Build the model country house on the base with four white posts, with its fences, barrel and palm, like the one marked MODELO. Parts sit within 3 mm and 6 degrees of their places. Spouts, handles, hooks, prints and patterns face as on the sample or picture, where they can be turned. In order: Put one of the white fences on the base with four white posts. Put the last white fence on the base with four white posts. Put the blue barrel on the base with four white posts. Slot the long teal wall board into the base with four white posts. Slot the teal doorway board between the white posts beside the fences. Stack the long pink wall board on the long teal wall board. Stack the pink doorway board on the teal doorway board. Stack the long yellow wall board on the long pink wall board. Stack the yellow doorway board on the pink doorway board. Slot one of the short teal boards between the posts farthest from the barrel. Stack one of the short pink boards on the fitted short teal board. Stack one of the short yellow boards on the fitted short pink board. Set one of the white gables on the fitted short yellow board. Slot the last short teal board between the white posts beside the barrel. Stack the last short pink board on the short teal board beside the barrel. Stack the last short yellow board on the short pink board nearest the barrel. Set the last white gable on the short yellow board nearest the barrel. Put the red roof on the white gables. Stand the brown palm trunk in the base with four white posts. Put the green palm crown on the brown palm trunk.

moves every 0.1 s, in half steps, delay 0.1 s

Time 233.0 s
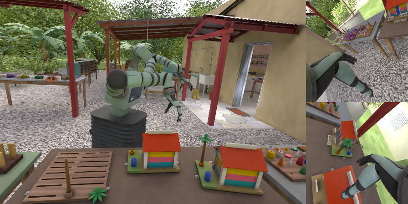C516 R531574453486599507565514425081t512490603i520589604m505590605e460524423 L576563596500600500408500538081t513510603i518411604m503410605e502501655

R516504492519476498500e493574481
R511502481521478497500e488576484
R503504470520480495500e480580485
R496504453518484491500e470582488
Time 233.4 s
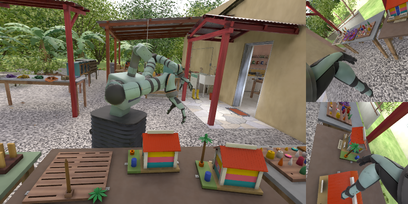C516 R534575450485597521578524443081t512490603i520589604m505590605e458544418 L576563596500600500408500538081t513510603i518411604m503410605e502501655

R486504438515488490500e458578491
R473506424513492490500e449574495
R460508411510496489500e440572500
R444512400508500489500e433566503
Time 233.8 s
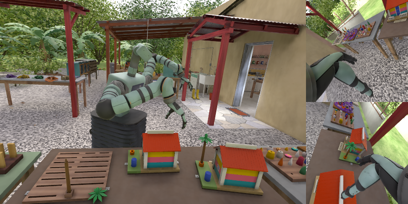C516 R531577436491595529584524451081t512490603i520589604m505590605e450556417 L576563596500600500408500539081t513510603i518411604m503410605e502500655

R429512392506504490500e426556508
R413512386500508491500e417546513
R398508387496510491500e415534516
R382506390493512494500
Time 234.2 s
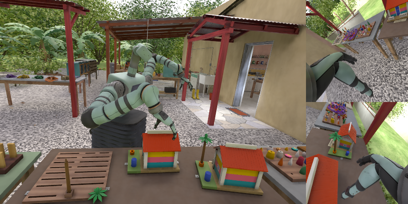C516 R511580408501595533583517447081t512490603i520589604m505590605e428571419 L576563596500600500408500539081t513510603i518411604m503410605e502501655

R373506396492516497500e414516525
R366506404490520498500e416510529
R359504412489524501500e417500530
R357500422488528503500e419494534
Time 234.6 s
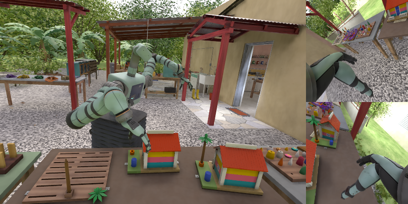C516 R482582386508596526575511435081t512490603i520589604m505590605e408574426 L576563596500600500408500539081t513510603i518411604m503410605e502501655

R356492433486528507500e425484533
R359482445486524509500e432480534
R367474457486522509500e440476533
R374470467485522510500e445476533
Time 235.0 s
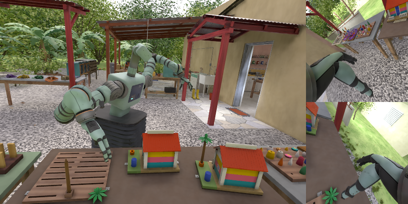C516 R454579373509598516562507422081t512490603i520589604m505590605e396571432 L576563596500600500408500538081t513510603i518411604m503410605e502501655

R386466474485518510500e454474529
R401464483487516510500e461470525
R415468489491514509500e468474522
R433472494492512506500e475480518
